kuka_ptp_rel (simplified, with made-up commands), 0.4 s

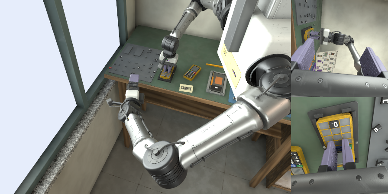R joints 1 74 -46 129 47 -69 166, 257 -360 897, 0 0 -100, 93 -36 0, 14. L joints 67 25 -105 92 20 31 132, 445 -81 1045, -12 -99 0, 0 0 100, 94. Torso joints 468. Base. Camera 433 661 1787, -3 -67 -74, -100 4 1

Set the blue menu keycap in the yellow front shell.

R: PTP_REL {A1 -0.05, A2 -0.14, A3 -0.06, A4 -0.15, A5 -0.15, A6 0.06, A7 -0.04}
R: GRIP(28.8)
